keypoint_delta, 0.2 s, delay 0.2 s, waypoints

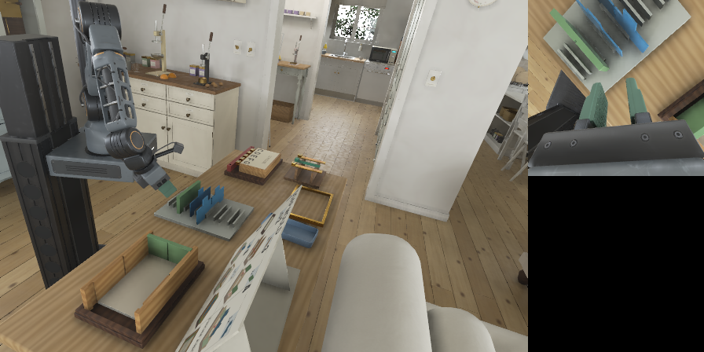R -237 480 792, 44 84 33, 60 0 -80, 29. Base. Camera 615, 5 46 89, 99 -11 0

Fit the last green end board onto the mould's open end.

R498498528468499515485500532 B501500500
